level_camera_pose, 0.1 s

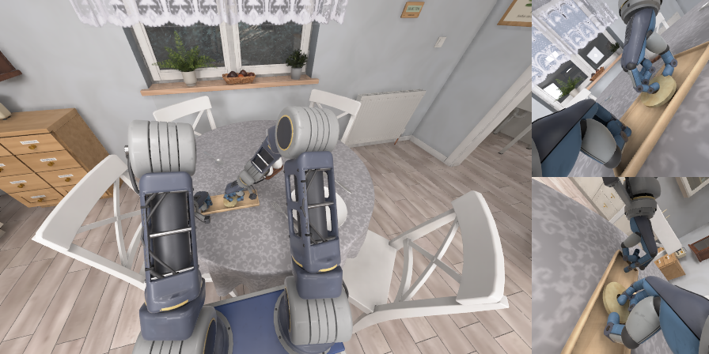R -136 615 497, 1 100 5, -100 1 4, 9, tips 14 24 91, 15 53 92, 5 38 54, -8 35 49. L -242 616 477, 16 93 33, -7 35 -94, 0, tips 18 -37 67, 15 -40 104, 5 -37 63, -8 -34 55. Camera 631, 0 69 72, 100 0 0
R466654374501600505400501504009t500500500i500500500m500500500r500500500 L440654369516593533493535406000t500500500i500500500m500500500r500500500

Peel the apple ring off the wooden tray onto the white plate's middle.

R466652374504600505400503504000t500503499i501496498 L440655369516593533493534406000t501500500i499498501
